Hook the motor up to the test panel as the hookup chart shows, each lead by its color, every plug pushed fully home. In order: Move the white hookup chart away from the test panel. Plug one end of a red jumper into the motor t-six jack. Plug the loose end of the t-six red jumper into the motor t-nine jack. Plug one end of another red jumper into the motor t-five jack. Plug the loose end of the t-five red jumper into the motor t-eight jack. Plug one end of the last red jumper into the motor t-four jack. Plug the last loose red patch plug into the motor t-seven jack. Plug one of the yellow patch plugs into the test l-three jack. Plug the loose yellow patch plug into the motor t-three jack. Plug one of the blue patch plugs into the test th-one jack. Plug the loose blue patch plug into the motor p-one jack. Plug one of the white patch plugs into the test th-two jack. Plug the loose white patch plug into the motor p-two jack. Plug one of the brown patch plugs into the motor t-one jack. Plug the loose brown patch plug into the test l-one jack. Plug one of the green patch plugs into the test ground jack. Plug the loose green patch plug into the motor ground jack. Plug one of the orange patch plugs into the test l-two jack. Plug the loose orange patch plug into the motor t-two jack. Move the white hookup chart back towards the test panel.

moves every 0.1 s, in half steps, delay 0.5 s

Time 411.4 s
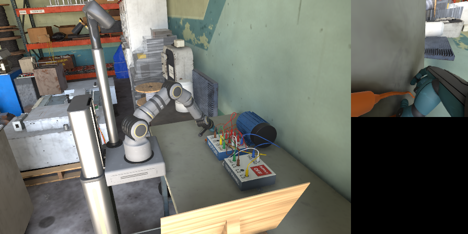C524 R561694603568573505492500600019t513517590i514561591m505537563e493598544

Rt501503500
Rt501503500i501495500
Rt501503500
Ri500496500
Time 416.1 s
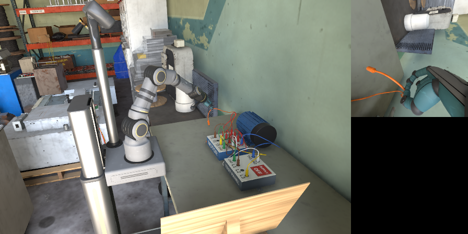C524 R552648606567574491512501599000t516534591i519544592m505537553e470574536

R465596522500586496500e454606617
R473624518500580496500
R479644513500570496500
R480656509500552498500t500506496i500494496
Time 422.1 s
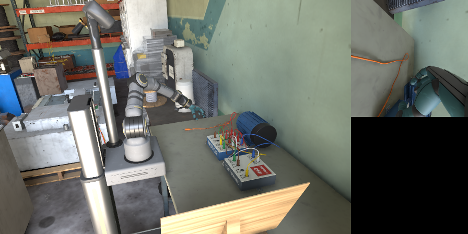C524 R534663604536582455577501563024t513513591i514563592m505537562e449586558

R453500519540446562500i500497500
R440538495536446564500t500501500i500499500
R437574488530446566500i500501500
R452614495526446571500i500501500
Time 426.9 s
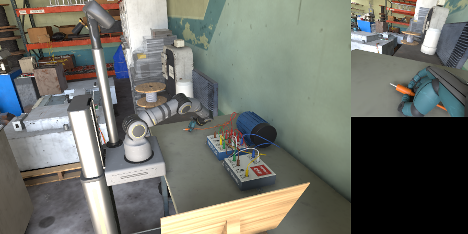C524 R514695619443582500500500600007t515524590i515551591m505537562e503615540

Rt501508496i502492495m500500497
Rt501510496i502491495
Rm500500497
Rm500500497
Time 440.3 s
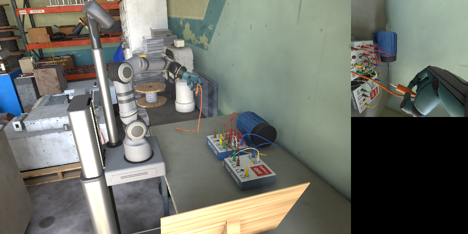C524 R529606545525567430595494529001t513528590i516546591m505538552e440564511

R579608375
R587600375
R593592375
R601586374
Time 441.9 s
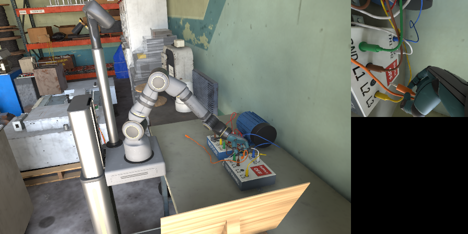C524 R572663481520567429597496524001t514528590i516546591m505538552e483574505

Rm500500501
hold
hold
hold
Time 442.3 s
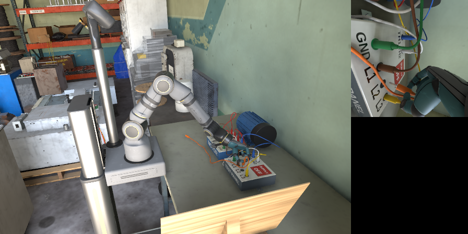C524 R573668481521567429597495524002t514528590i516546592m506538552e486577504

hold
R500500500
hold
hold
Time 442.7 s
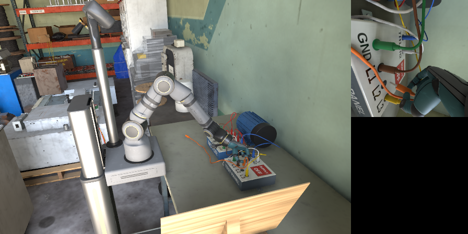C524 R573668481521567429597495524002t515528590i515547592m505538552e486577504

R496506494
R491510490
R491512490
hold
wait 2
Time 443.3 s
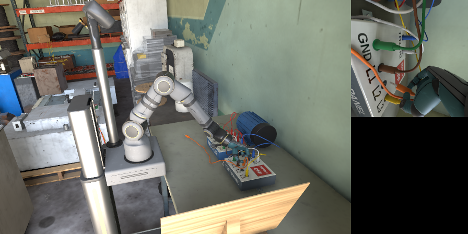C524 R573668481521567429597495524002t515528590i515547592m505538553e486577504

hold
R500502498
R500504498
R500506498
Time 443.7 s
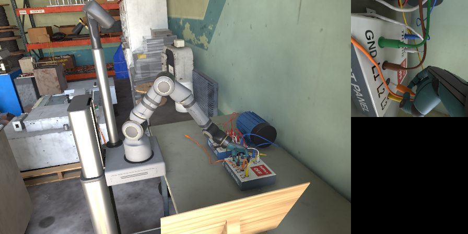C524 R572670479521567429597495524002t515528590i515547592m505538553e487577504

R500506498
R500506500
R500506500
R500508506t501511495i502489493
R499510510
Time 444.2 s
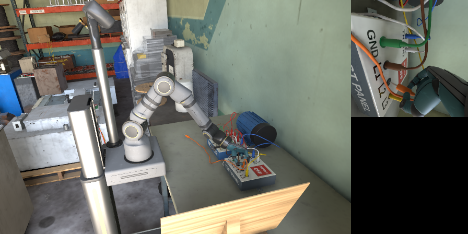C524 R571670479521567429597495524002t515528590i515547592m505538553e487577503

R497508514
R497506516t501512494i501488491
Rt502514493i502486490
Rt502516491i502484488
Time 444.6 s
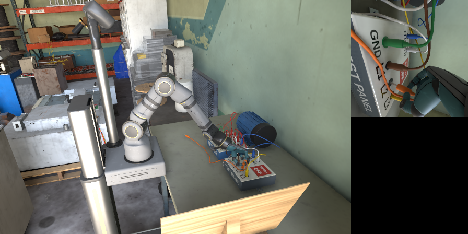C524 R571671479521567429597495524002t515528590i516547592m505538553e488578503

Rt503518490i503482487
R498502504t504520488i505481485
Rt504522486i505479483
hold
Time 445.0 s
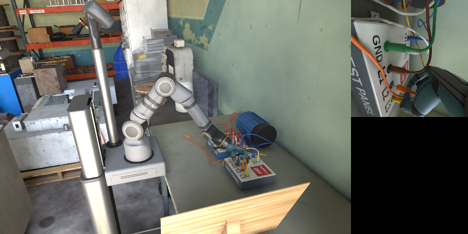C524 R571672481521567428597494524002t514528590i516547592m505538553e488578504

Rt504523485
hold
R500502500
R502506498
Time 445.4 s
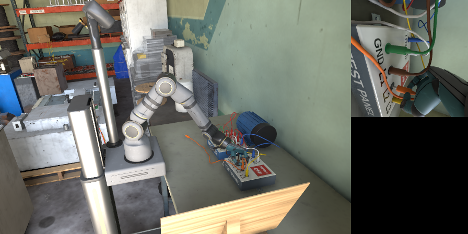C524 R571672482521567428597494524002t514528590i515547592m505538553e488578504

R502510498
R500516500
R498524500
R498530500
R498530500
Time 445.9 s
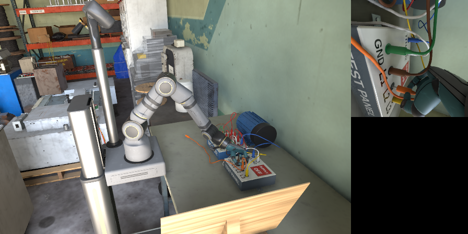C524 R571672482521566428597494524001t514529590i515547592m505538553e488578504

R498532500
R498534500
R498532498
R498528498
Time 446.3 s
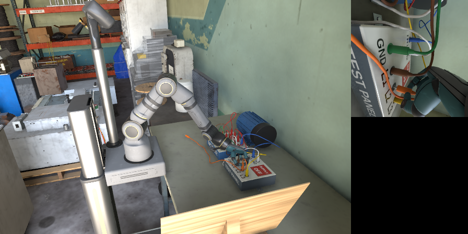C524 R571674482521567428597494524001t513529590i515547592m505538553e490579504

R498526498
R500516498
R500508498
hold
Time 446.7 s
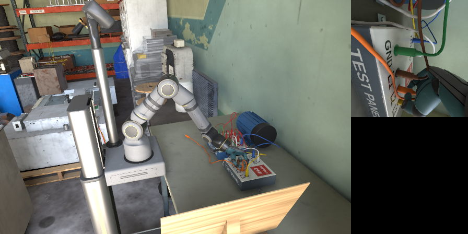C524 R571676482522566428597493523001t512529590i515547592m505538553e491581503

R500506498
hold
hold
hold
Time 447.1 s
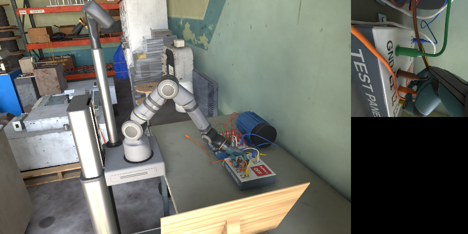C524 R571676482522567429597493523001t510529589i515547592m505538553e491581503

R500504498t503512494i502487493
R500500498t499500500i500499500
Rt500499500i500501500
Rt500498500i500501500
Rt500498499i499502499
R500500498t500498500i499502500
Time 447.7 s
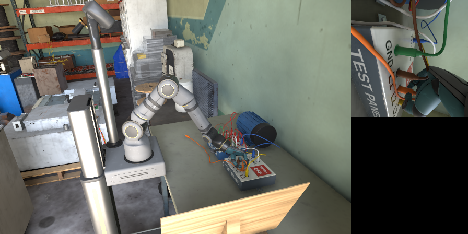C524 R571676482521567429597494523001t511529590i516547592m505538553e491581503

R498498504t500491500i498510499m500499504
R497494512t501490501i498513499m500498506
R493478522t502493501i499509499m500498506
R490460535m500500505
R486436545t502500500m500500504
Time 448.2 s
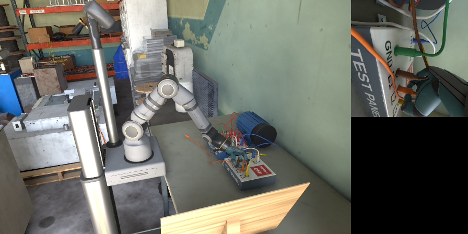C524 R571676482521567429597494524005t511526589i515550592m505538553e490580503

R483416551
R479394555m500500502
R475376559
R470364568504500502500
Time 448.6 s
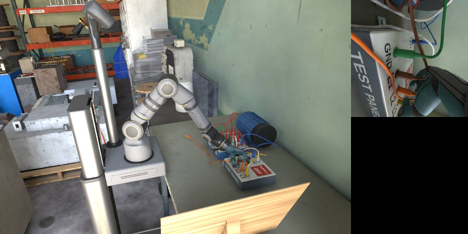C524 R570675484521567429597495524019t512517590i514561592m505536558e489579505

R468360580508498504500
R470374600520496507500
R473396622533492510500
R478428643547488515500
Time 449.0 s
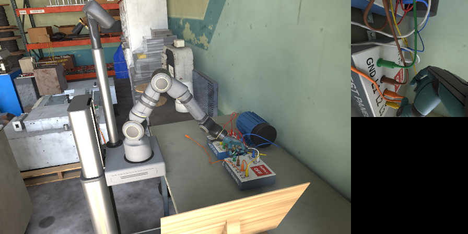C524 R568662491521567429597494524018t513518590i514561591m505536562e478572509

R479454659557484521500
R475474666565482524500
R465484668572480526500
R445490657576480530500
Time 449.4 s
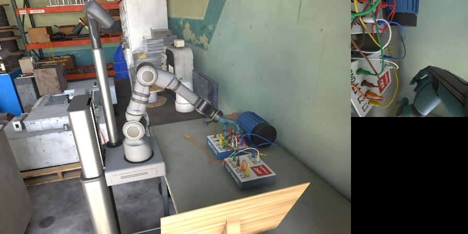C524 R563642503521571432597495524018t514518590i514561591m505536562e463566511

R422494647576480532500
R399496634576480532500
R385500625576482534500
R376508617574482536500
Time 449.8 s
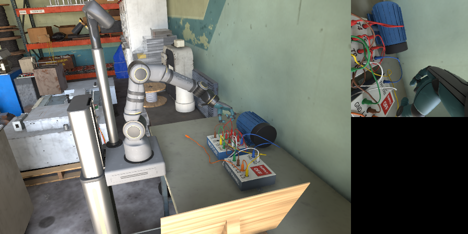C524 R559635527517588456595497530019t514518590i514561591m505536562e458565512

R376520611574484538500
R388546602570484538500
R401572594564486536500
R423606584554488531500
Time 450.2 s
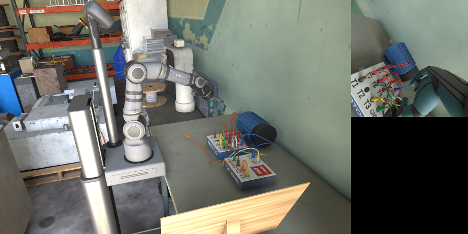C524 R547635551505600494592498539019t514518590i514561591m505536562e452564512

R440632575542492526500
R454652567527496517500
R463662560515498511500
R469660550
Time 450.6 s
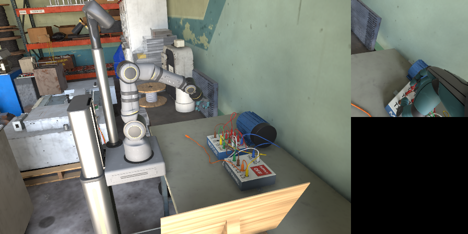C524 R528639569485594529588499547019t514518590i514561591m505536562e448564511

R474650542
R481628525
R489604515
R494574504
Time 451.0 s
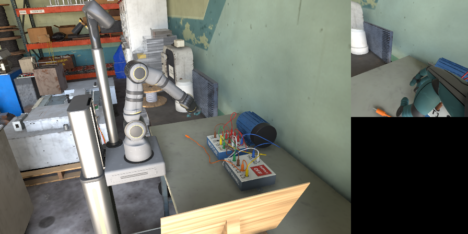C524 R518657582472583548586499551019t514518590i514561591m505536562e464566516

R498552500
hold
hold
hold
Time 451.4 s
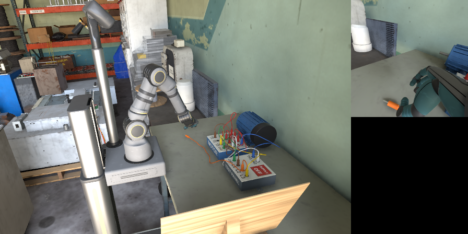C524 R514678588470582549586500552019t514518590i514561591m505536562e480574524

hold
hold
R498510506500496500500
R497520514500494500500
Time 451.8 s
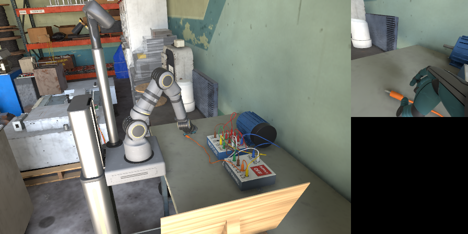C524 R514686589470582549586500551019t514518590i514561591m505536562e484578528

R493534520500492500500
R493540522500492500500
R495540518
R497532512
R498522506
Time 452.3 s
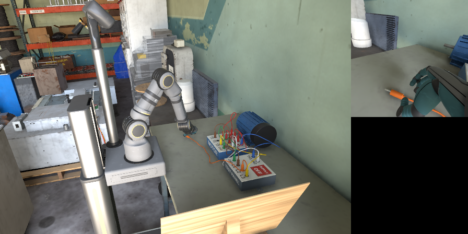C524 R513688589470582549585500552019t514518590i514561591m505536562e485579528

hold
hold
hold
Rt500501501
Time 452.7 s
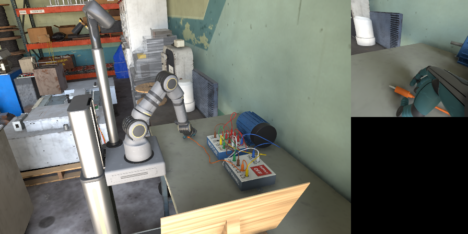C524 R512694593468582547583500555019t514518590i514561591m505536562e488584532

hold
Rt500502501i500498501
Rt500505501i500496501
Rt500505500
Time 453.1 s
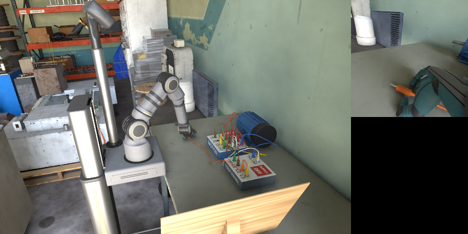C524 R512695593468582548583500555018t514518590i514561591m505536562e489585533

Ri500495501
Ri500495501
Rt499502500
Ri500495500
Rt500503500i501495500
Rt500503500i501495500
Rt500504500i501495500
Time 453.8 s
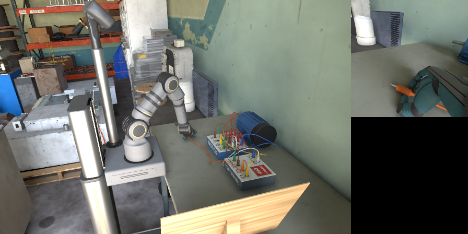C524 R513695593468582548583500555012t515522590i514556591m505536562e489585533

Ri500495500
Rt499503500
Rt499502499i500497499
Rt500505497i501495497m500500498
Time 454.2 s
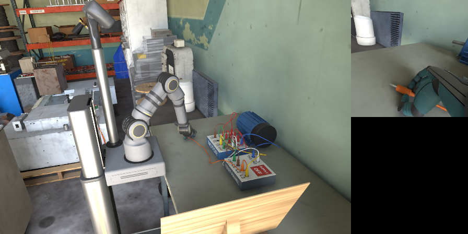C524 R512695593468582548583500555007t515524590i515551591m506536562e489585533

Rt500509496i502492495m500500497
Rt500510496i502491495
Rm500500497
Rm500500497
